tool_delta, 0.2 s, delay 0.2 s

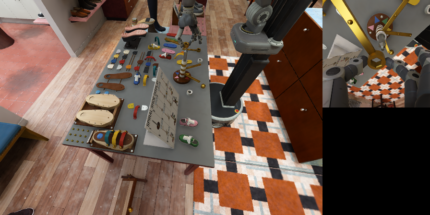R 160 524 858, 6 99 -14, 91 1 42, 35, tips 0 -30 175, 30 95 176, 0 28 178, -30 94 176. Base. Camera 858, -1 84 55, 100 1 0

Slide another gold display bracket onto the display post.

R511519510500500507485t500529488i500500500m500454478 B500500500
